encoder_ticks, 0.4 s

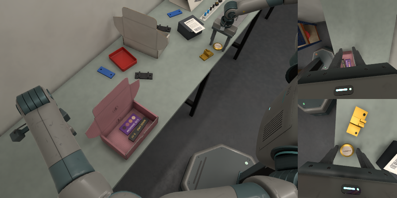R joints 92 90 -119 106 -98 63 -59, 396 -608 814, 0 0 -100, 97 -23 0, 75. L joints 108 38 -107 69 105 -90 -73, 726 338 1093, 0 0 -100, 97 -22 0, 40. Torso joints 728. Base. Camera 369 466 1825, 21 -47 -86, -91 -42 1
3090,3075,693,3255,931,2768,1378,75,3279,2477,831,2838,3244,1026,1213,40,728,0,0,2048

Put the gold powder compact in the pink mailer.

3090,3075,693,3255,930,2769,1379,68,3279,2477,831,2838,3244,1026,1213,40,728,0,0,2048
